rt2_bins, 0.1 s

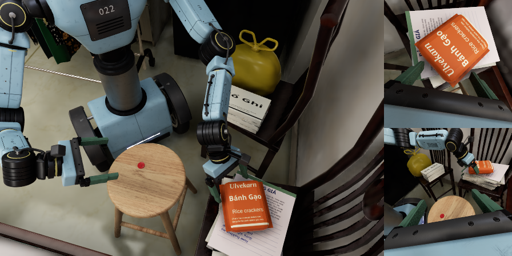R 461 -178 709, 13 90 -41, 99 -13 3, 110. L 669 113 582, 52 8 -85, 19 -98 2, 110. Camera 874 -159 1387, -47 29 -83, 51 86 1

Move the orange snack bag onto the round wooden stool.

0 128 128 128 128 128 128 0 131 128 123 128 128 128 0
